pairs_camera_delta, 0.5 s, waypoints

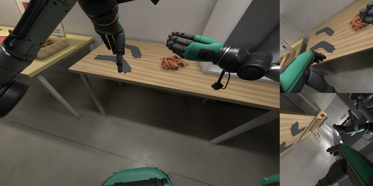R 173 -199 374, -13 -76 64, -99 10 -8, 96, tips 15 -12 123, 21 106 124, 4 106 125, -13 107 122, -28 104 102. L -68 -120 333, -2 67 74, 9 74 -66, 96, tips 15 12 123, 21 -106 124, 4 -106 125, -13 -107 122, -28 -104 102. Base. Head -5 35. Camera 1211, 2 -67 -74

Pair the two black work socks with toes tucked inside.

R: position x=-8 y=+58 z=+28 rotation rx=-45.4 ry=-7.7 rz=+20.3 thumb thumb_x=+0 thumb_y=+0 thumb_z=+0 ring ring_x=+0 ring_y=+0 ring_z=+0 little little_x=+0 little_y=+0 little_z=+0 | L: position x=+0 y=+0 z=+0 | base forward=+0 left=+0 turn_left=+0.0
